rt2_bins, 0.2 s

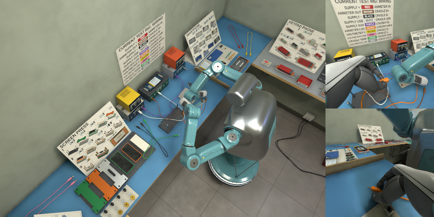R 489 -133 14, 29 -57 -77, -89 -46 0, 11, tips 16 29 124, 16 65 126, 7 44 75. L 479 160 246, -10 -56 -82, -98 18 0, 0, tips 16 -36 125, 17 -57 125, 7 -45 62. Base. Camera 221 945 1474, 27 -46 -85, -87 -49 -1

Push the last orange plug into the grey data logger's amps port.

0 128 128 128 128 128 128 244 128 130 128 128 124 128 128 128 128 128 128 128 128 128 128 255 129 128 127 127 128 128 128 128 128 128 128 128
